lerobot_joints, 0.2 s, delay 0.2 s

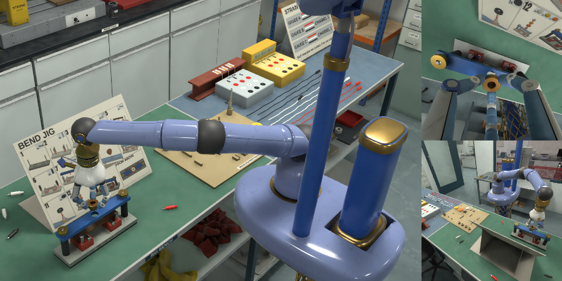R joints -74 68 -60 52 54 82 131, 447 484 150, 1 -1 -100, -18 -98 1, 28, tips 0 -22 146, 18 11 146, -19 11 146. Torso joints 594. Base. Camera -542 1180 1218, 51 -63 -58, -75 -66 5
{"j1.pos": -73.7, "j2.pos": 68.2, "j3.pos": -60.4, "j4.pos": 51.7, "j5.pos": 53.8, "j6.pos": 82.3, "j7.pos": 130.5, "grip.pos": 20, "thumb_x.pos": 0.0, "thumb_y.pos": -22.1, "thumb_z.pos": 146.3, "index_x.pos": 18.3, "index_y.pos": 10.9, "index_z.pos": 145.7, "middle_x.pos": -19.4, "middle_y.pos": 10.8, "middle_z.pos": 146.2, "t1.pos": 594.5, "forward.pos": 0.0, "left.pos": 0.0, "turn_left.pos": 0.0}

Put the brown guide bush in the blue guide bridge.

{"j1.pos": -73.8, "j2.pos": 68.2, "j3.pos": -60.0, "j4.pos": 52.8, "j5.pos": 54.3, "j6.pos": 81.1, "j7.pos": 129.7, "grip.pos": 9, "thumb_x.pos": 0.0, "thumb_y.pos": -11.1, "thumb_z.pos": 142.2, "index_x.pos": 8.2, "index_y.pos": 4.0, "index_z.pos": 140.7, "middle_x.pos": -7.0, "middle_y.pos": 2.4, "middle_z.pos": 140.2, "t1.pos": 594.5, "forward.pos": 0.0, "left.pos": -0.1, "turn_left.pos": 0.0}
